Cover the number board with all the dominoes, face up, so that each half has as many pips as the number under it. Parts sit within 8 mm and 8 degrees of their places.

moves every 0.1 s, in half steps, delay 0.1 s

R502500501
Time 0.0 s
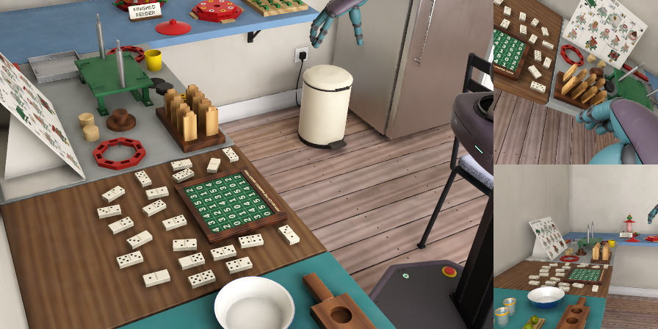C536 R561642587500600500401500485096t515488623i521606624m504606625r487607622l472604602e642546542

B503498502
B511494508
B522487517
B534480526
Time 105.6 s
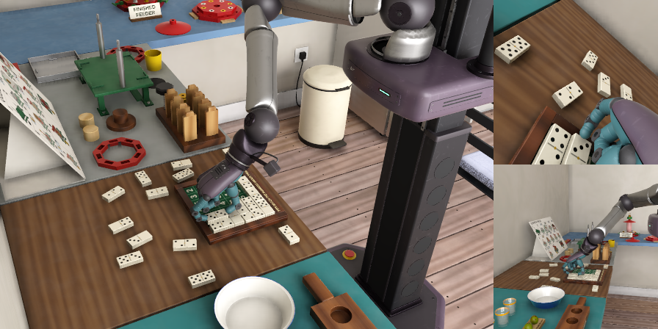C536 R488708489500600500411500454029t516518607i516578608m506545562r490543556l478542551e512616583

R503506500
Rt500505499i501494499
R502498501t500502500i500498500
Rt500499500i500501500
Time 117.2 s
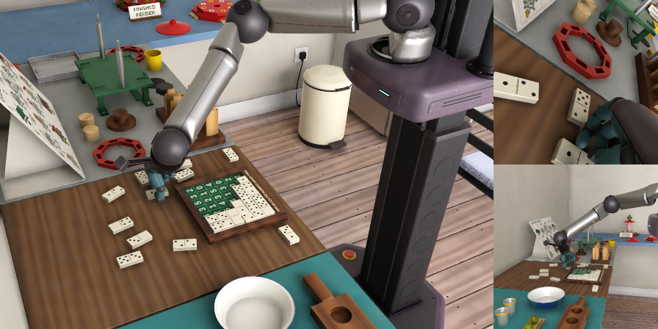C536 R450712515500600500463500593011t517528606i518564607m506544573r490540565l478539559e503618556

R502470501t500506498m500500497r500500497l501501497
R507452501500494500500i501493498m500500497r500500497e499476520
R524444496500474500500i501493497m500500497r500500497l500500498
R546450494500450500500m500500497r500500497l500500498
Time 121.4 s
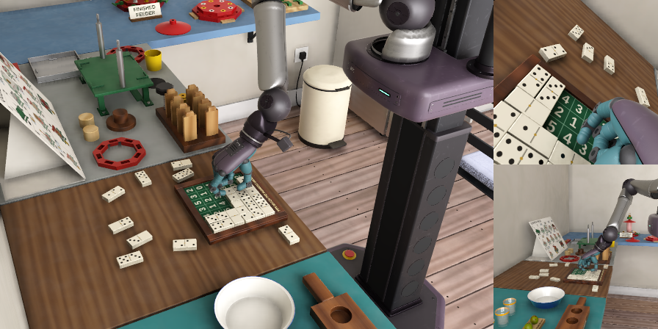C536 R495706510500600500412500453019t517523607i517571608m506544570r490541561l478540556e514594589

R426476558500484500500t498490506r500500502l501500502
R403486573500478500500t499495502m500500502r500500502
R389494584500474500500r500500502
R389498584500474500500l500499501
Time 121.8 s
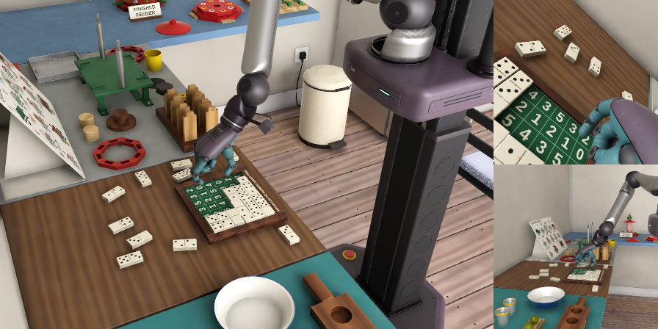C536 R482702520500600501417500444038t514510614i515583615m506544574r490542564l479540558e517584591

R401510576500478500500r500499501
R423522561500482500500
R454522537r500499501
hold
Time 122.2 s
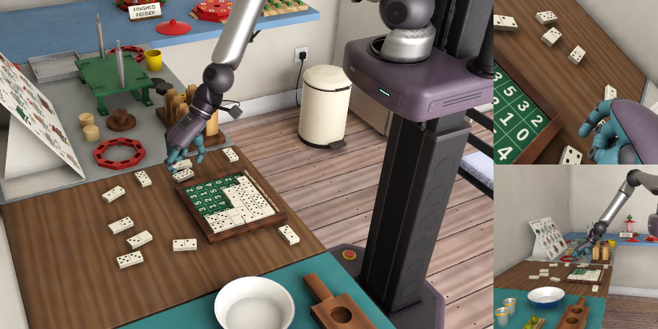C536 R466704532500600501425501434038t514510614i515583615m506544574r490541565l478539559e518581592

hold
hold
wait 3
R503498497
hold
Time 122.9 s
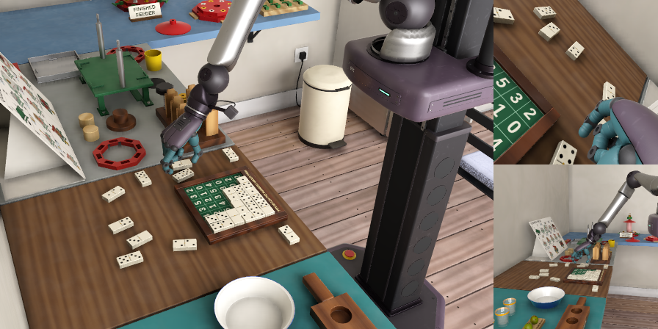C536 R464705533500600501426500433038t514510614i515583615m506544574r490540566l478539559e518583593

R503498497
hold
hold
R503512500
R504526501497500500500
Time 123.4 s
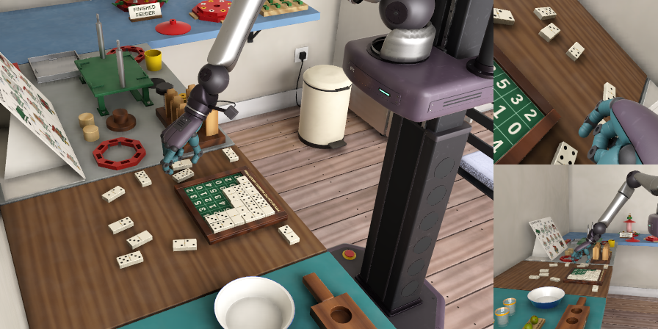C536 R464705533500600501426500433038t514510614i515583615m506544574r490540566l478539559e518583593

R504536501
R502534501
R500522500
R501512498t501504496i501496493
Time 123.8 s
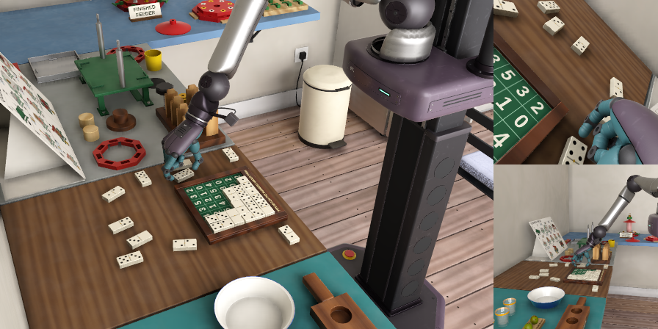C536 R464710533500600499426500433038t514510614i515583615m506544574r490540566l478539559e518589594

R503504500t501506493
R503502500t501505494i501496494
Rt501504496i501496498
Rt501504498i501495499
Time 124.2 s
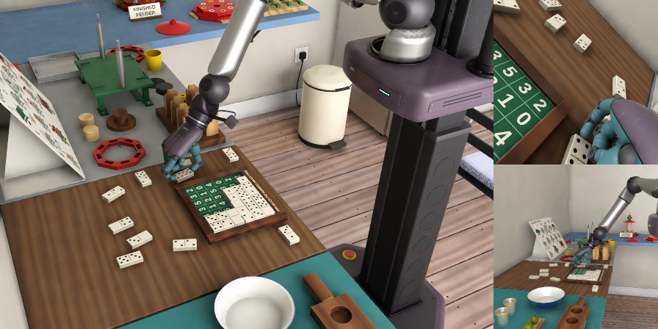C536 R464712533500600499426500433030t515516607i516578608m506544574r490540566l478539559e518591595

Rt501503500i500499500
Rt500502500i500498499
Rt500504499i501495498m500500497r500500497l501501498
hold
Rt500506499i501493499m500500497r500500497l501500497
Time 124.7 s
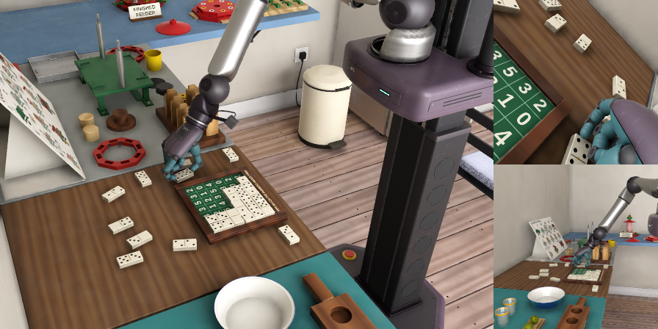C536 R464712533500600499426500433028t516517607i516577607m506544573r490540565l479539559e518591595

R500496500m500500497r500500497l500500498
R501478498t500507498i501492498m500500497r500500497l500500498
R503458497503502500500m500500497r500500497l500500498
R514444486503520500500m500500497r500500497l501501498
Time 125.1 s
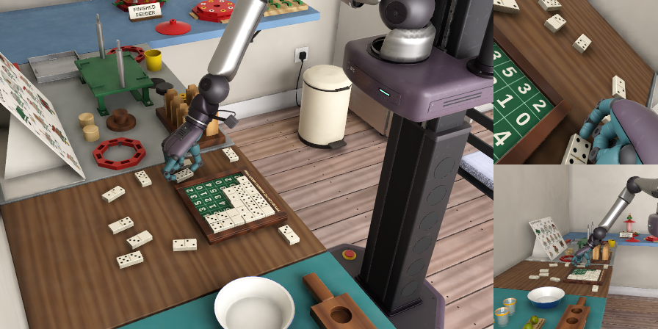C536 R464712533500600499426500433028t516517607i516577608m506544569r490540561l479539556e518590594

R526444472500546500500e498446477
R540462452500578500500m500500497r500501497l500501498e489478475
R553480440500600500500e472516461
R562496432501614498500e453548440
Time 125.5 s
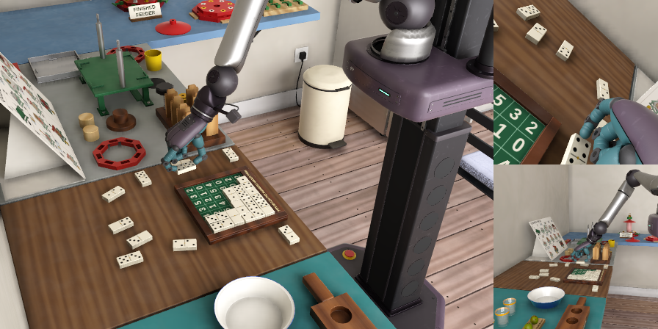C536 R467703529500600500413499451028t517518607i516578608m506544566r491540558l479540553e518581591

R566500430500620500500m500501498r499501499l500501499e443568424
R566500430502620501500e438580402
R566500430503620500500e443592390
R564500429503620500500r500502499l500500499e453594381
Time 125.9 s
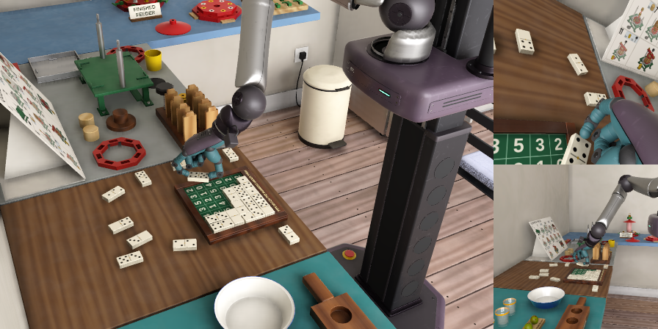C536 R476702519500600499400500509028t517518607i516578608m506544563r490541557l478541552e509591580

R563502430501618498500e465600385
R557510438503604500500e478594398
R545520452503584500500
R527518470503552500500
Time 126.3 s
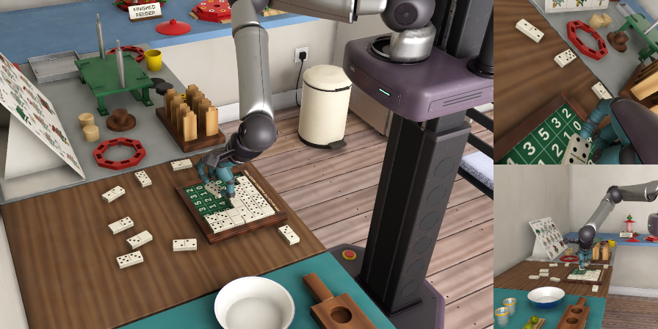C536 R486702507500600500430500571028t517518607i516578608m506545563r490543556l478541551e503606562

R514510486500524500500
hold
Rt499506499
hold
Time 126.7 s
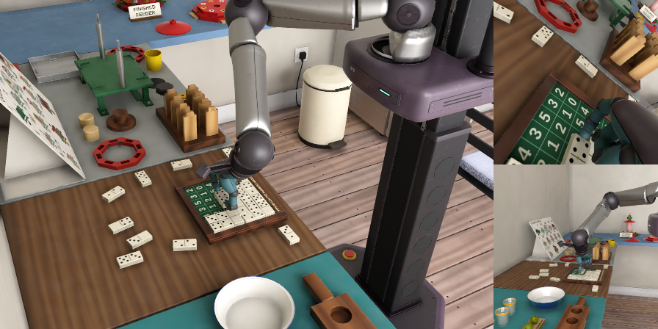C536 R491705501500600501454499589028t517518607i516578608m506545563r490543556l478541551e502613555

hold
hold
R499500502
R497500503
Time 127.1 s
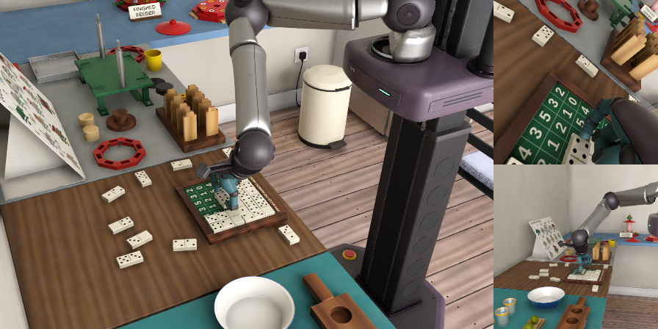C536 R491705501500600500454500589029t516517607i516577608m506545563r490543556l478541551e502613556

hold
hold
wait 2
R503502503500502500500
R503506505500506500500
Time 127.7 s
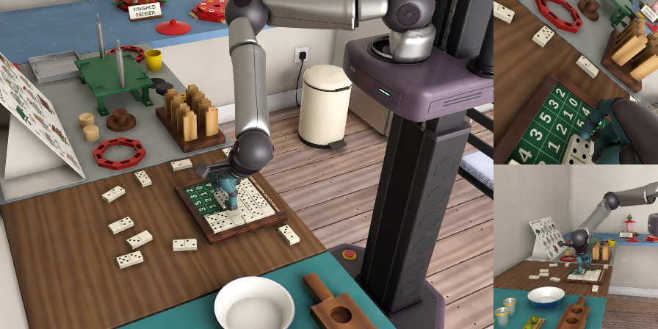C536 R490705502500600500454500589029t516517607i516577608m506545563r490543556l478541551e502613556

R503510505
R503512503
R507512498
R511512496
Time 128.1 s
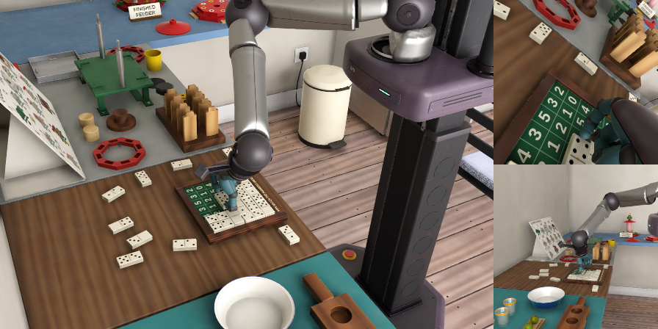C536 R491707502500600501456500590029t516517607i516577608m506545563r490543556l478541551e502614556

hold
Rt500505499i500494499
Rt500502500i500498500
R503496500t500499500i500501500
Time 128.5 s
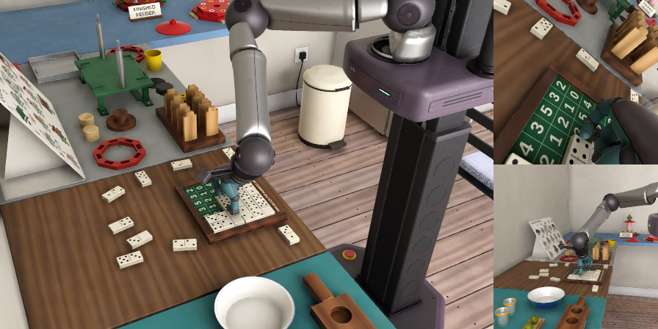C536 R492708502500600501456500590029t516517607i516577608m506545563r490543556l478541551e502615555

Rt500496502i500503503
Rt499496502
Ri499502501m500499504r500499502l501499502
Rm500499505r500500503l501498502
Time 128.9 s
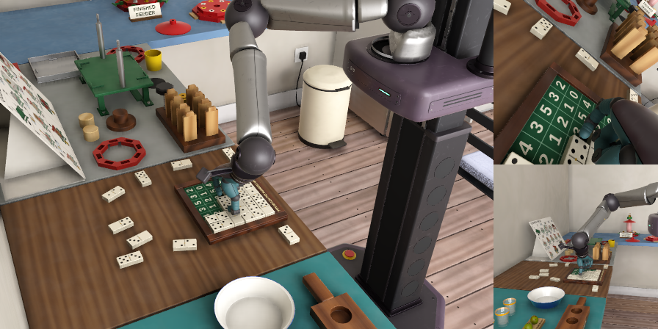C536 R492708502500600500456500590033t515514609i516580610m506545563r490543556l478541551e502615555

Ri500500499
Rr500500502l500500502
Rr500499501l500500501
hold
R502492501499500502500
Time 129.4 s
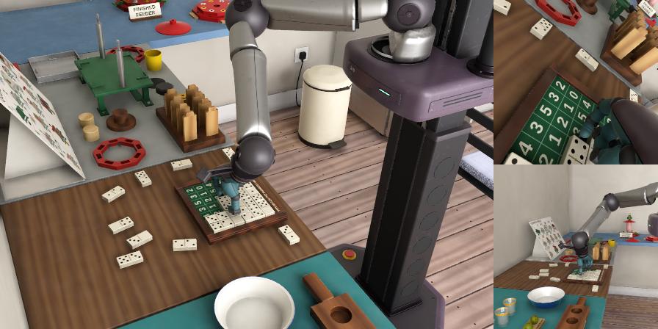C536 R492708502500600500456500590033t515514609i516580610m506544568r490542559l478540554e502615555

R502480501
R484476492499496502500r500499501l500500501
R459478477500494500500t501503498i500498498m500500507r500498507l501499506
R425486456500488500500t502510498i501492499e494490466
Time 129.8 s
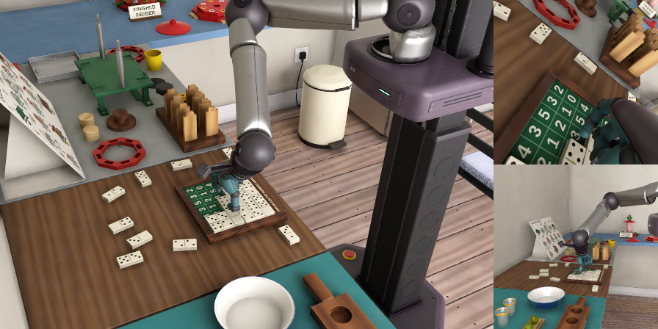C536 R491705501500600500455500589034t515513609i516580609m506544568r490541560l478540554e502613555

R396492437500484500500t501503499i500497499m500500504r500499504l500500503e494494448
R379496426500480500500t501504498i501496499m500500501r500500501l500500501e495498434
R372498422499478502500t500501499e499502426
R371498421499478502500t500501499i501495499m500500499r500500499l501500500e502508419
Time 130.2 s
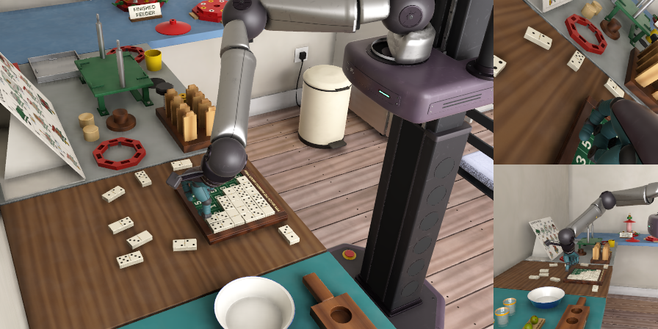C536 R473704490500600500447500585024t516519607i517574608m506544574r490540566l479539559e501612547

R371498421499480502500t500503500i500495500m500500501r500500501
R384508430499482502500r500500501
R404518441499484502500t501503500m500500501
R437522463499488502500t500500499r500500499
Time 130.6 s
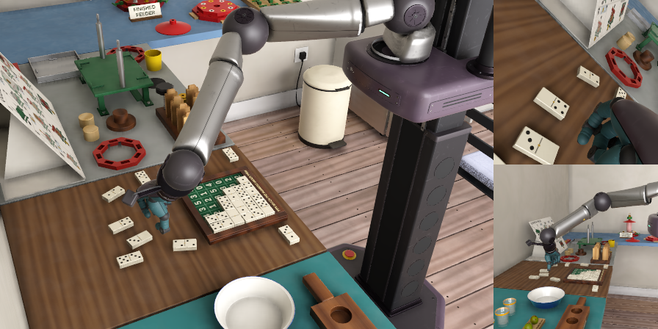C536 R452705477501600500438500578019t516522607i517569607m506543575r490540566l479539559e502614533

Rt500502499i500497499m500500498
Rt500499500i500499500m500500499
R500502503t500502500i500498500
Ri500502501m500500501r500500501l500500501
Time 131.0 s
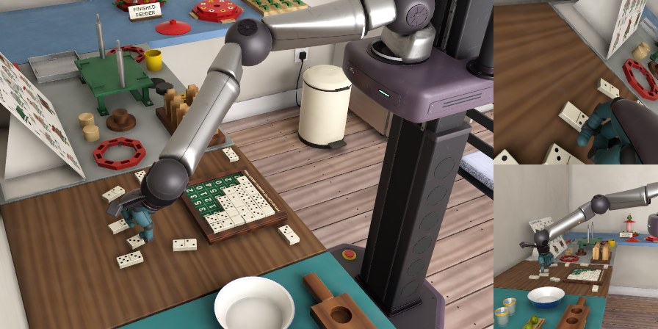C536 R446707474500600500435500576017t517523606i517567607m506543573r490540566l479539559e504617525

hold
R502510501
R502524501
R502530501
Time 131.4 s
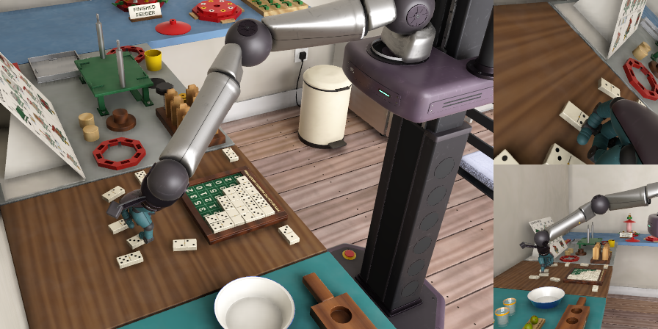C536 R446708474500600499435500576016t517525606i517569608m506543574r490540567l479539560e504617525

R502528501
R502516501
Rt501502501i500497500
Rt501504501i500495500
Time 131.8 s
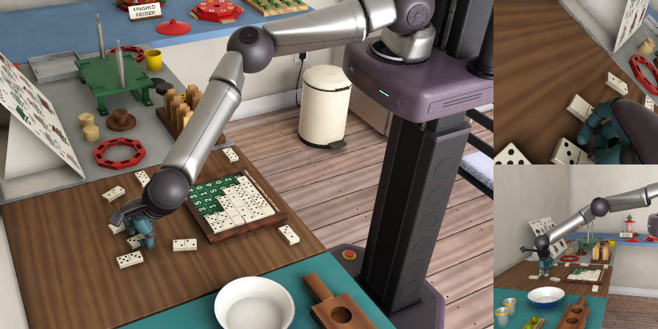C536 R446713474500600499434500576016t517525606i517569608m506543574r490540567l479539560e505620524

R500498500t501504500i501495500
Ri501495500
Rt500498499i500499499
Rt500500499i500497498m500500499r500500499l500500499
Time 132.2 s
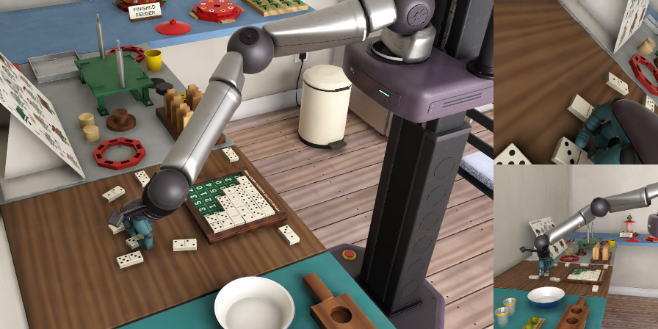C536 R445713473500600499435500576011t517528607i518564608m506543574r490540567l479539560e505620523

Rt500502499i500497498m500500497r500500497l500500498
Rl500500497
Rt500504499i501496499m500500497r500500497
Rt500504498i501494498m500500497r500500497l501500497
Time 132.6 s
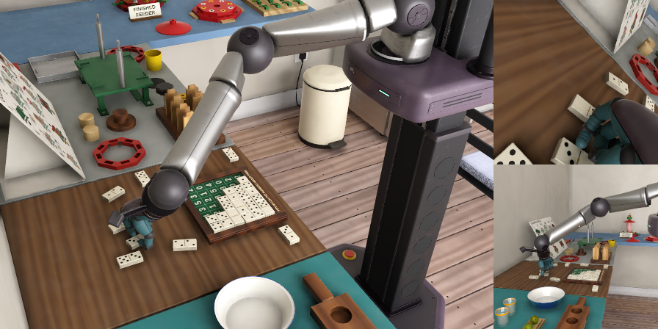C536 R446713473500600499434500576011t517528606i518564607m506543571r490540564l479539557e505620523

R500500503t500505498i501493498m500500497r500500497
Rt500506497i501492497m500500497r500500497l501501498
Rm500500497r500500497l500501498
R502500504
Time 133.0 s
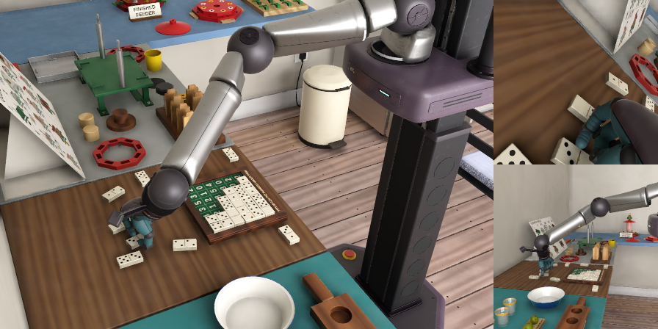C536 R445713473500600499434500576011t518528607i518564608m506544568r491540561l479539555e505620523

Ri501493497m500500497r500501497l500500498
hold
hold
R502478501502502501500m500501498r499501499l500501499
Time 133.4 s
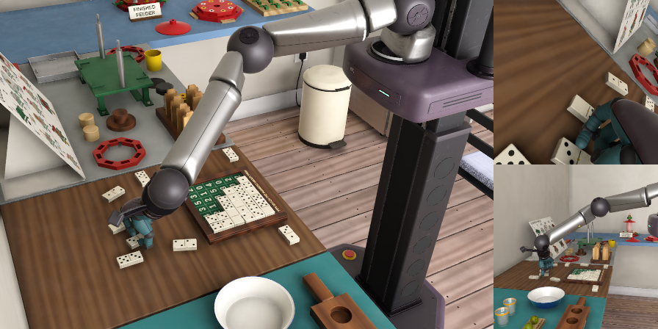C536 R446713474500600499434500576010t518528607i518564608m506544564r491541558l479540552e505620523

R505458504
R520442519502504501500
R542444543501506498500r500501499l500501499e482460563
R571460572501510498500e483464595
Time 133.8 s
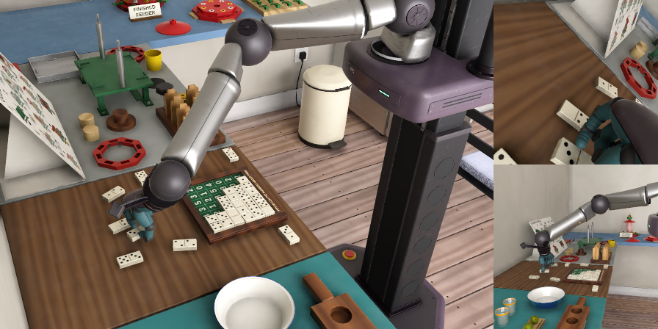C536 R447706475499600500436499577011t518529607i518564608m506545563r490541557l479541552e503617525

R591478591498512499500
R603492604500514500500
R608498608500514500500
R610500609501516498500e505488600
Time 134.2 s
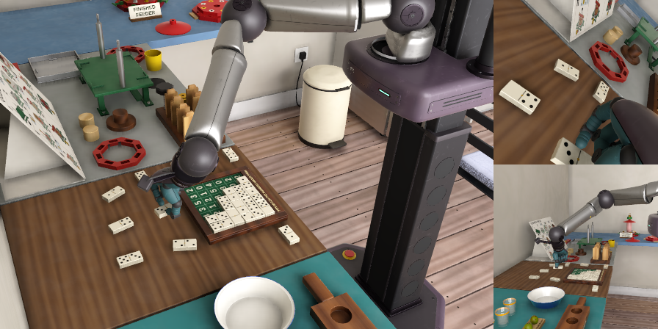C536 R462702490499600500441499581011t518529607i518564608m506545563r490542556l478542551e501611543

R610500609501516498500e511490603
R610500609500516497500e516494599
R608500605501516498500e520494595
R595510592501514498500e520500579
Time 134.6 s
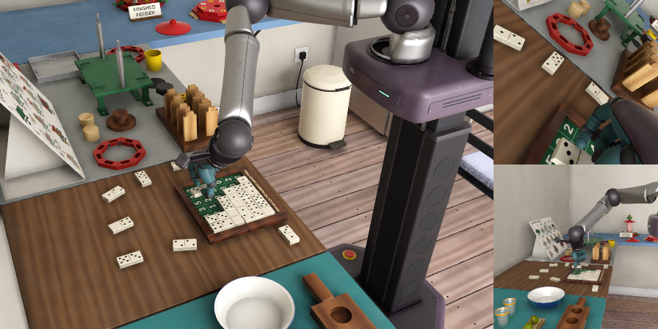C536 R480702508499600500449500586011t518529607i518564608m506545563r490542556l478542551e502608560

R575518573501510498500e518510557
R547518544
R522510521500504500500
R508502506500502500500
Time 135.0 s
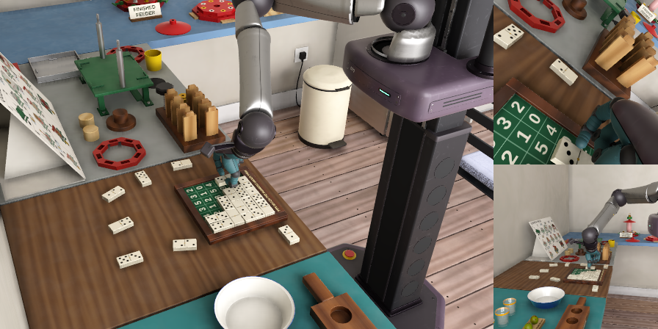C536 R492705520500600500453500588011t518529607i518564608m506545563r490542556l478542551e506609572

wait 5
R501498498
hold
hold
R502510501
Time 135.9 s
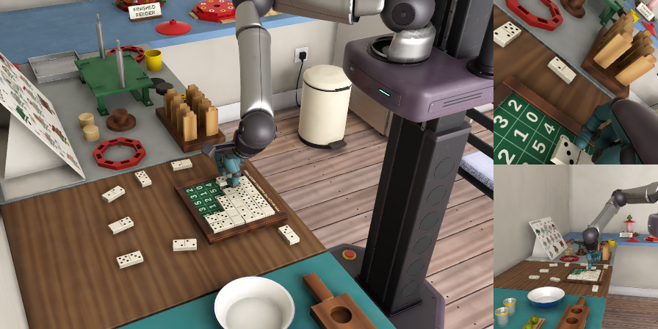C536 R492705520500600500454500589011t518529607i518564608m506545563r490542556l478542551e506609572

R502518501
R506522499
R508516499
hold
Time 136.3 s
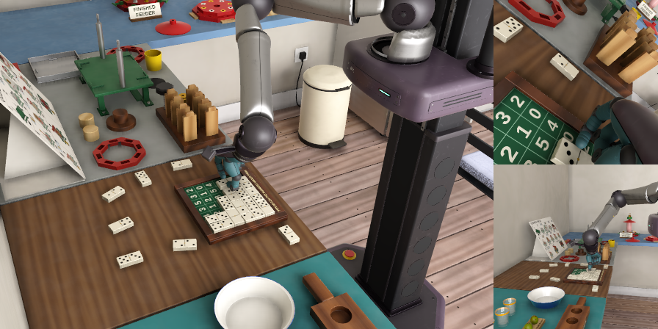C536 R493708520500600500454500589011t518529607i518564608m506545563r490542556l478542551e506611571

Rt500504498i501494497r500501500
R504500501t500501499i500498499
Rt500499500i500501500r500499500
Rt500497501i500503500r500499500
